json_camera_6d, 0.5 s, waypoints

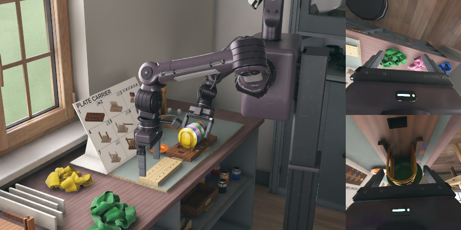R 100 83 2244, -31 93 -21, 87 19 -47, 110. L -71 150 1507, 0 93 36, -31 35 -88, 110. Base. Camera 973, 0 -93 -36
{"right": {"position": [0.100, 0.083, 2.244], "rotation": [0.392, 0.326, 0.860, 0.865, 0.188, -0.465], "gripper": 0.110}, "left": {"position": [-0.071, 0.150, 1.507], "rotation": [0.949, 0.115, -0.292, -0.314, 0.346, -0.884], "gripper": 0.110}, "base": [0.000, 0.000, 0.000]}

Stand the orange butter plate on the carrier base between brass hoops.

{"right": {"position": [0.104, 0.061, 2.243], "rotation": [0.387, 0.320, 0.865, 0.867, 0.194, -0.459], "gripper": 0.110}, "left": {"position": [-0.071, 0.150, 1.506], "rotation": [0.949, 0.116, -0.292, -0.314, 0.346, -0.884], "gripper": 0.110}, "base": [0.000, 0.000, 0.000]}
